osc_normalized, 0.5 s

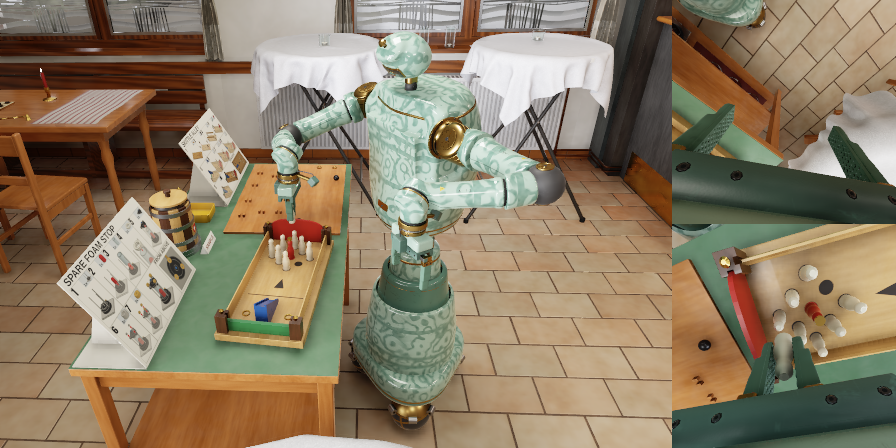R 455 -65 155, 0 -1 -100, 59 81 -1, 20. L 337 422 199, 0 0 -100, 0 100 0, 110. Base. Camera 957 1257 942, -39 -77 -51, -89 46 -2

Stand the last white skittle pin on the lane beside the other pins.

[0.121, 0.503, -0.314, 0.000, 0.000, 0.000, 0.99, 0.001, 0.002, -0.001, 0.000, 0.000, 0.000, -1.00, 0.000, 0.000, 0.000]
